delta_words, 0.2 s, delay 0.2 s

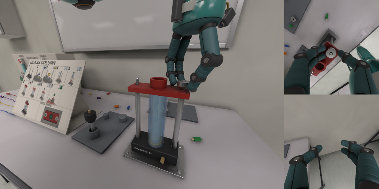R 552 -47 35, 50 53 69, 81 0 -58, 48, tips 0 -33 145, 12 32 146, -12 32 147. L 89 47 204, -1 100 0, 26 0 -97, 30, tips 0 24 145, 12 -23 147, -12 -23 147. Base. Head 46 21. Camera 1059, 0 36 93, 100 0 0

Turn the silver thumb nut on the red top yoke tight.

R right 0 open 1t500500500i500500500m500500500 L up 1 tipaway 0 close 13t500493500i500509499m500507500 B500500500 E499500
